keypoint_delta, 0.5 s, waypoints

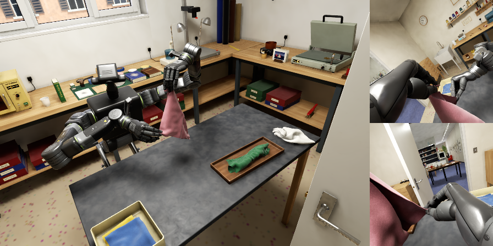R -163 573 824, 88 46 8, 23 -30 -93, 0, tips 15 42 125, 22 49 125, 7 50 126, -12 47 122, -27 49 109. L -109 393 915, -31 84 -44, 47 54 70, 0, tips 15 -39 125, 21 -53 126, 2 -48 125, -12 -47 122, -28 -49 109. Base. Camera 823, -4 54 84, 100 8 0

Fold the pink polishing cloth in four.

R477457505464549498467550499t505536480i496481490m498487493r500500500l500500500 L497507516513510520512514518t505461480i498524489m503509495l500500500 B500500500
